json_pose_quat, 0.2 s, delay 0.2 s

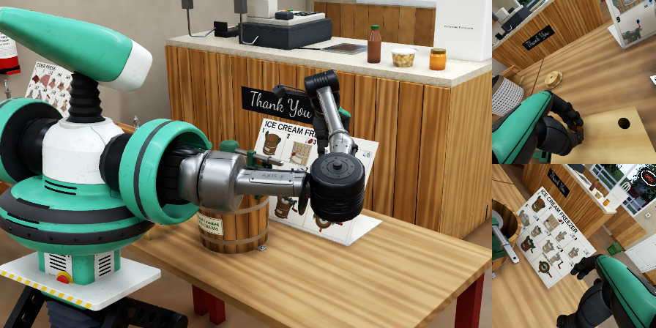R 521 -301 333, 5 2 -100, 98 21 5, 71, tips 14 4 124, 24 89 126, 6 90 126, -10 41 67, -21 39 59. L 524 298 67, 1 -7 -100, -99 -13 -1, 6, tips 15 -35 124, 24 -55 126, 6 -58 126, -10 -40 62, -21 -40 56. Base. Camera -757 -897 846, 78 51 -36, 53 -85 -4
{"right": {"position": [0.521, -0.301, 0.333], "rotation": [0.013, 0.627, 0.779, 0.020], "gripper": 0.071, "thumb": [0.014, 0.004, 0.124], "index": [0.024, 0.089, 0.126], "middle": [0.006, 0.090, 0.126], "ring": [-0.010, 0.041, 0.067], "little": [-0.021, 0.039, 0.059]}, "left": {"position": [0.524, 0.298, 0.067], "rotation": [0.021, 0.751, -0.659, 0.028], "gripper": 0.006, "thumb": [0.015, -0.035, 0.124], "index": [0.024, -0.055, 0.126], "middle": [0.006, -0.058, 0.126], "ring": [-0.010, -0.040, 0.062], "little": [-0.021, -0.040, 0.056]}, "base": [0.000, 0.000, 0.000]}

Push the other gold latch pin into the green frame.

{"right": {"position": [0.521, -0.302, 0.333], "gripper": 0.070, "thumb": [0.015, 0.003, 0.125], "index": [0.024, 0.090, 0.126]}, "left": {"position": [0.523, 0.298, 0.078], "gripper": 0.000, "thumb": [0.016, -0.046, 0.121], "index": [0.023, -0.050, 0.124], "middle": [0.006, -0.053, 0.123], "ring": [-0.010, -0.041, 0.058], "little": [-0.021, -0.041, 0.053]}}
